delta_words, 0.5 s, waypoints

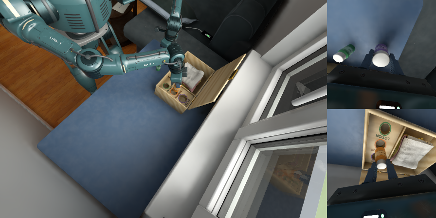R 189 663 377, 32 95 -5, 14 1 99, 26. L 148 777 658, 0 100 0, 60 0 80, 43. Base. Camera 1576, 16 93 33, 99 -17 0

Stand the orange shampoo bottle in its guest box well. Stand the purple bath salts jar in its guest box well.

R right 1 down 32 near 1 tipaway 0 close 3 L close 4 B500500500
